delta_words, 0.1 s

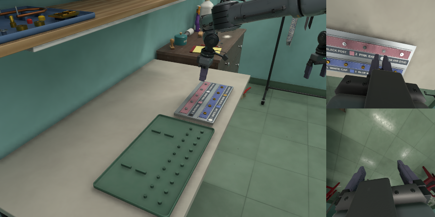R 840 552 1253, 0 100 0, 97 0 23, 94. L 205 529 1176, -10 99 4, 44 0 90, 13. Base. Camera 627, 0 52 85, 100 1 0

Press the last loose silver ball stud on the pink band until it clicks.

R right 0 L right 1 up 33 near 12 tipaway 3 tipleft 6 open 33
